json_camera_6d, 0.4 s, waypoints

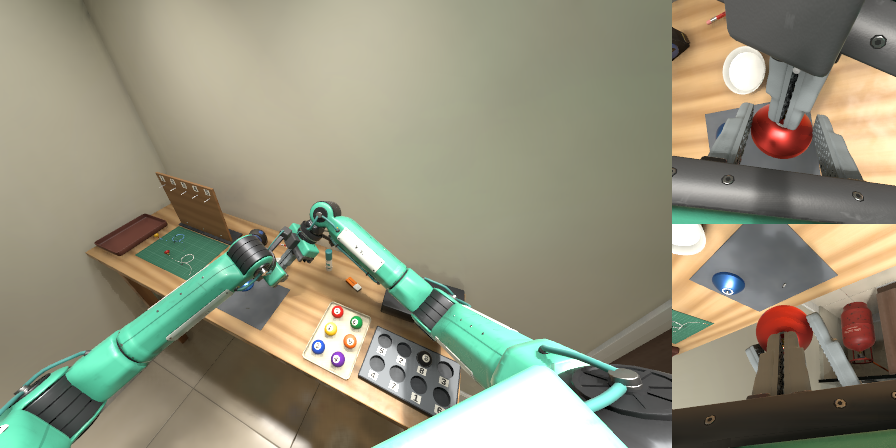R -160 122 714, -64 72 28, 49 66 -57, 2. L -174 136 715, 4 32 95, 67 70 -27, 54. Camera 1506, 0 -77 -63
{"right": {"position": [-0.160, 0.122, 0.714], "rotation": [0.595, 0.230, 0.770, 0.488, 0.658, -0.574], "gripper": 0.002}, "left": {"position": [-0.174, 0.136, 0.715], "rotation": [0.743, -0.643, 0.187, 0.668, 0.695, -0.265], "gripper": 0.054}}

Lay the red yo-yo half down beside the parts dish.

{"right": {"position": [-0.161, 0.123, 0.714], "rotation": [0.765, 0.635, 0.104, -0.107, 0.285, -0.953], "gripper": 0.012}, "left": {"position": [-0.175, 0.137, 0.715], "rotation": [0.743, -0.642, 0.188, 0.668, 0.695, -0.266], "gripper": 0.045}}
